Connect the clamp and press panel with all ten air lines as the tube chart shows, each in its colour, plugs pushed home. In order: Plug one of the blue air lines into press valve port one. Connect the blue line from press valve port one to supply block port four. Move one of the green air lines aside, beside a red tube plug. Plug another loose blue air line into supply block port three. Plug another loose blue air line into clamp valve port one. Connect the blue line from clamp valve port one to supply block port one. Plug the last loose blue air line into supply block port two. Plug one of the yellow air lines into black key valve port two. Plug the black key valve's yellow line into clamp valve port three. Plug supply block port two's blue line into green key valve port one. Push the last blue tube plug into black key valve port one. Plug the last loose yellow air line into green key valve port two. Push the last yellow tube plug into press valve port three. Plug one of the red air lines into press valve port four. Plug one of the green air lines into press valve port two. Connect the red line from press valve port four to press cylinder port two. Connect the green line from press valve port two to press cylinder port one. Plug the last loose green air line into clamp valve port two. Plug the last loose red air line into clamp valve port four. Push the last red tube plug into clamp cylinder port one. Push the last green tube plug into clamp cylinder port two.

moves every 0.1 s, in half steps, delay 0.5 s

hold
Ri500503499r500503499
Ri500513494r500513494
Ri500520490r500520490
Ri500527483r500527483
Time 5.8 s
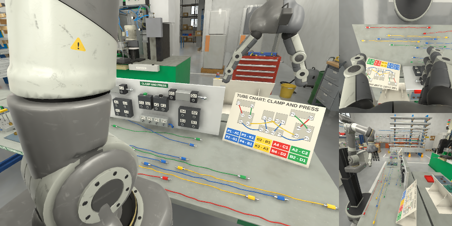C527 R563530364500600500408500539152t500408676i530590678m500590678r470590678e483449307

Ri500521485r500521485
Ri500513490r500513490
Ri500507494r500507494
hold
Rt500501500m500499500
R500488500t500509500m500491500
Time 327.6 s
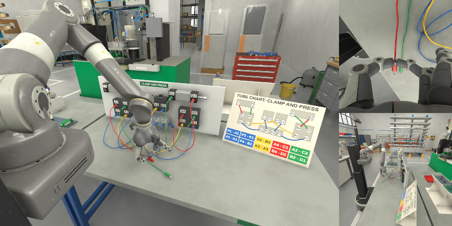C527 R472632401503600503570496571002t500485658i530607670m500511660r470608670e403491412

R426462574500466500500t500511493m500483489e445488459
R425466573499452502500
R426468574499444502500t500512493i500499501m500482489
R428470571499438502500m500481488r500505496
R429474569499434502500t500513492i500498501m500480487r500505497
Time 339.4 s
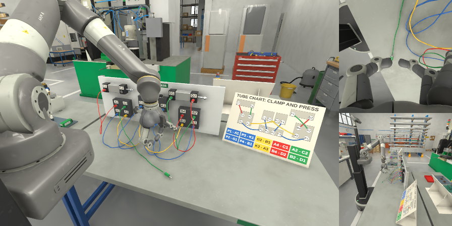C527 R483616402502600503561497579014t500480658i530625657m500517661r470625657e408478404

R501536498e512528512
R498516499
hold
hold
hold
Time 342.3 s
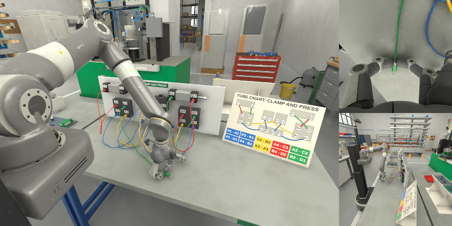C527 R491652394502600502566497575004t500484658i530625657m500512661r470625657e431507418

R499458497t500504498i500495504m500493497r500494504
R498440499i500495504m500492496r500497503
R499420502t500505497i500496503r500499501e475436475
R497406505t500506497i500496503m500491495r500502498e461428472
R489398510i500497502m500490494e449424464
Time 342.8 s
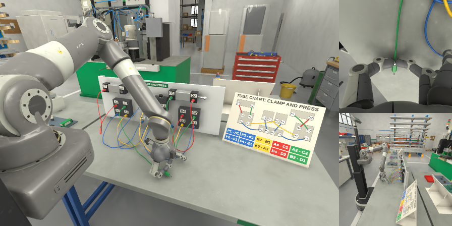C527 R491651394502600502566497575002t500485658i530621660m500510660r470622659e431506418

R479400522i500497502m500489494e438426460
R466408536499502502500t500507496i500497502m500488493r500496503e428434456
R455418550499500502500i500497502r500493505e421446456
R447428559499494502500t500508495i500497502m500487492
R440436567500484500500
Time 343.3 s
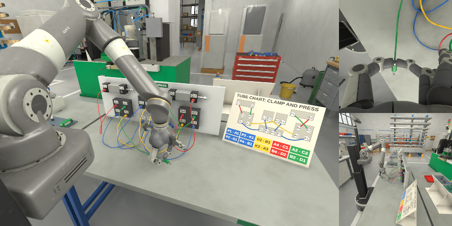C527 R490629395503600503566496575002t500485658i530613666m500510660r470616664e425490413

R437444569501468498500t500509495i500497502m500485491r500496502
R434450570500454500500
R434454572500444500500t500510494i500497502m500484490r500496502
R435458575503438499500i500497501m500483490r500496502
R436462571504436500500
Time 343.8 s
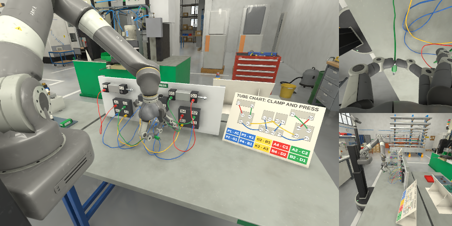C527 R479606407502600503564496577002t500485658i530609669m500510660r470611668e405473400

R437466569503434502500t500511493i500497501m500482488r500497502
R438472567503434502500t500512493i500498502m500481488r500497502
R438474567503434502500i500497502m500481487r500497502
R438476567504434500500i500497502m500480487r500497502
R437480569503434502500t500513492i500497501m500479486r500497502
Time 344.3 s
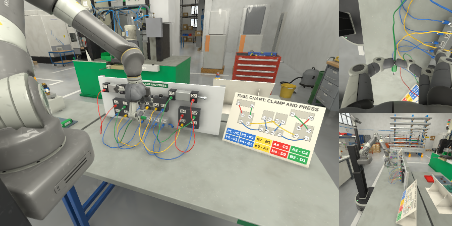C527 R461593427501600506519494598001t500485658i530604672m500510661r470605671e390465389

R437484572503436502500i500497501m500479485r500497502
R436486573503436502500
R430490577502436504500t500514491i500497501m500478484r500498501
R429496578502442504500
R429504581502448504500
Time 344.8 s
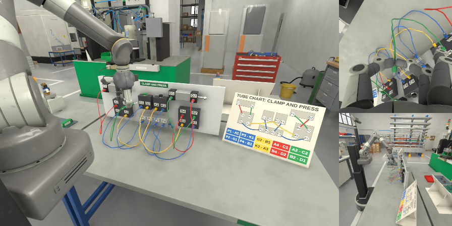C527 R443585446496600508456491590001t500485658i530600674m500510661r470601674e387462383

R436510581502460504500
R446516580502476501500i500499501r500498500
R464520574502488501500
R486524564t500513492i500498501m500479486r500498501
R505524550t500514491m500477484
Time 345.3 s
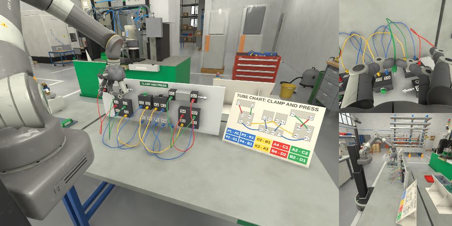C527 R424582467490599505414489550001t500485658i530596675m500510661r470598675e387466388

R511520535i500499500
R508512521
R504504509
R501500503
hold
